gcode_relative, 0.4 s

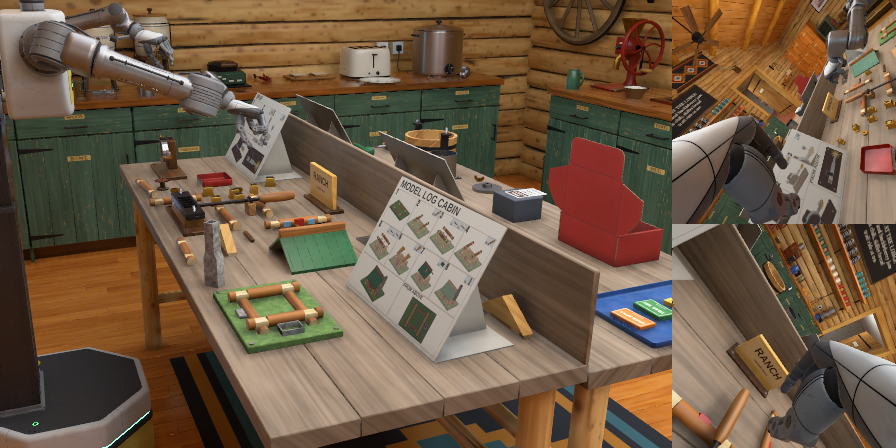R 670 -45 220, 13 -40 -91, 99 3 13, 20, tips 14 25 134, 16 76 135, 7 46 80, -11 44 71. L 501 561 406, 41 -7 -91, -63 70 -34, 21, tips 14 -25 134, 16 -77 135, 6 -47 81, -11 -44 71. Base. Camera 25 -2286 729, 36 88 -32, 93 -38 0

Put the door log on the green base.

T1 G91 G1 X2.0 Y2.3 Z-97.3 A0.0 B0.0 C0.0 S19.5
T2 G91 G1 X0.0 Y0.0 Z0.0 A0.0 B0.0 C0.0 S21.0
